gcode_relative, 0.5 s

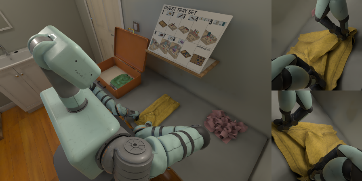R 298 -43 15, 9 3 -100, 94 32 9, 0, tips 12 41 104, 18 44 106, 4 38 104. L 291 74 13, 8 -3 -100, -94 33 -9, 0, tips 11 -53 99, 18 -40 104, 4 -32 101. Base. Camera 5 -332 836, 42 55 -72, 75 -66 -7

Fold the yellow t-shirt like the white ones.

T1 M100 (thumb) 6.2 33.5 -22.7
T1 M100 (index) -2.7 -22.4 -14.7
T1 M100 (middle) 1.5 -11.4 -6.4
T2 M100 (thumb) -0.3 1.9 1.4
